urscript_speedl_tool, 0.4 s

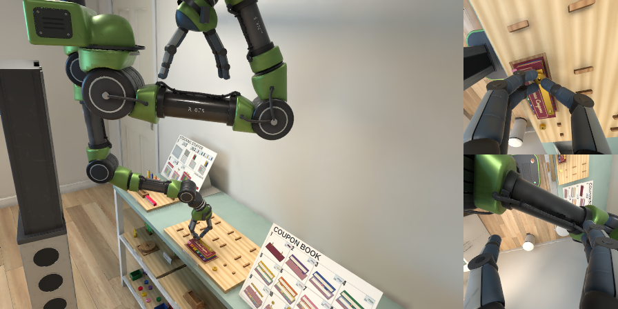R -76 79 716, 0 100 0, 86 0 51, 126, tips 0 -75 146, 12 74 147, -12 74 147. L -89 838 1171, -5 100 -2, 94 5 33, 3, tips 0 9 142, 12 -13 146, -12 -10 145. Base. Camera 1707, 2 35 93, 100 -6 0

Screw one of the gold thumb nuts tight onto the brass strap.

speedl(in_tool([0.001, -0.002, -0.001, 0.00, 0.00, 0.00]), a=5) # right
rq_move(0) # right
set_thumb([0.000, 0.000, 0.000]) # right
set_index([0.000, 0.000, 0.000]) # right
set_middle([0.000, 0.000, 0.000]) # right
speedl(in_tool([0.005, 0.000, -0.002, 0.00, -0.07, -1.14]), a=5) # left
rq_move(201) # left
set_thumb([0.000, 0.009, 0.001]) # left
set_index([0.000, -0.008, 0.001]) # left
set_middle([0.000, -0.008, 0.000]) # left
set_base([0.000, 0.000, 0.002])
